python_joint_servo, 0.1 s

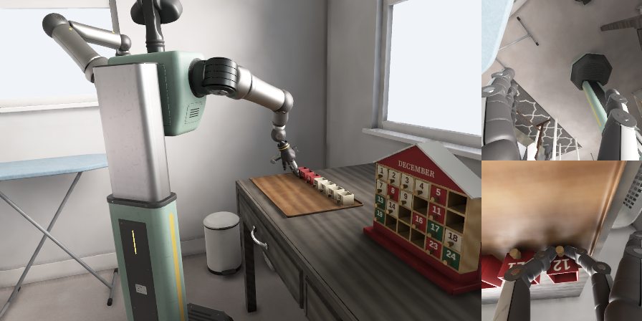R joints 71 24 -94 48 -61 -28 75, 699 -316 804, 26 -30 -92, 79 61 3, 8, tips 0 -16 146, 23 97 134, 0 10 147, -23 102 129. L joints 8 132 0 125 -70 39 -141, 359 432 1196, 0 0 -100, 0 -100 0, 126, tips 0 76 145, 23 -74 147, 0 -74 147, -23 -74 147. Torso joints 794. Base. Camera -940 -756 1303, 88 41 -24, 40 -91 -5
right.servo_j([1.233, 0.411, -1.649, 0.839, -1.070, -0.480, 1.303])
right.gripper.move(0.008)
right.move_thumb(0.000, -0.016, 0.146)
right.move_index(0.023, 0.097, 0.134)
right.move_middle(0.000, 0.010, 0.147)
right.move_ring(-0.023, 0.102, 0.129)
left.servo_j([0.143, 2.307, 0.002, 2.180, -1.226, 0.679, -2.463])
left.gripper.move(0.126)
left.move_thumb(0.000, 0.076, 0.145)
left.move_index(0.023, -0.074, 0.147)
left.move_middle(0.000, -0.074, 0.147)
left.move_ring(-0.023, -0.074, 0.147)
torso.move(0.794)
base.move(0.000, 0.000, 0.000)

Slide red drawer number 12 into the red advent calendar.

right.servo_j([1.229, 0.413, -1.649, 0.841, -1.059, -0.477, 1.301])
right.gripper.move(0.000)
right.move_thumb(0.000, 0.006, 0.134)
right.move_index(0.023, 0.095, 0.136)
right.move_middle(0.000, -0.021, 0.128)
right.move_ring(-0.023, 0.097, 0.134)
left.servo_j([0.140, 2.309, 0.004, 2.178, -1.226, 0.681, -2.463])
